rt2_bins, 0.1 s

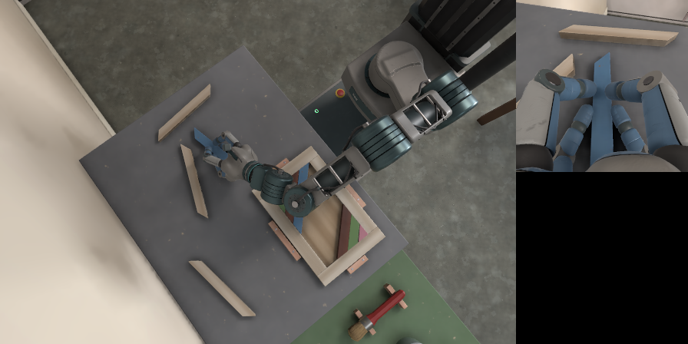R 622 -140 884, 20 -81 -56, -78 21 -59, 32, tips 0 -23 154, 18 0 153, 0 28 157, -28 0 157. Base. Camera 682 138 1878, -11 -14 -98, -79 61 0

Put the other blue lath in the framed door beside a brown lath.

0 127 129 136 128 128 131 228 128 128 128 128 128 128 128 128 128 128 128 128 128 128 128
